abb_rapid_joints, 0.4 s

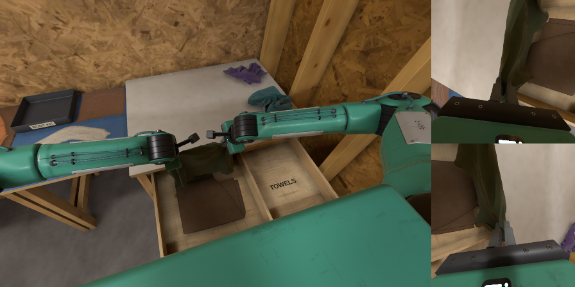R joints 66 51 -94 117 40 -62 -14, 556 -192 255, 46 13 -88, 88 1 47, 7. L joints 74 23 -102 108 41 -70 6, 553 -3 257, 45 -15 -88, -89 -1 -46, 9. Torso joints 787. Base. Head -17 53. Camera 128 -23 861, 58 -18 -80, -30 -96 0
T_ROB_R: MoveAbsJ [65.7,51.1,-93.6,117.4,39.6,-62.0,-13.6], vmax, fine, tool0;
T_ROB_R: g_MoveTo 7.3;
T_ROB_L: MoveAbsJ [73.8,22.9,-102.3,108.2,40.6,-70.1,5.7], vmax, fine, tool0;
T_ROB_L: g_MoveTo 9.5;
Set_torso [786.9];
Set_base [0.0,0.0,0.0];
Set_head [-17.2,52.7];

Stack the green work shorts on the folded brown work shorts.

T_ROB_R: MoveAbsJ [64.0,51.5,-95.4,118.6,35.8,-61.3,-10.8], vmax, fine, tool0;
T_ROB_R: g_MoveTo 4.5;
T_ROB_L: MoveAbsJ [71.7,22.8,-103.5,109.2,37.3,-70.5,7.8], vmax, fine, tool0;
T_ROB_L: g_MoveTo 5.3;
Set_base [-0.1,0.0,0.0];
Set_head [-17.1,52.7];
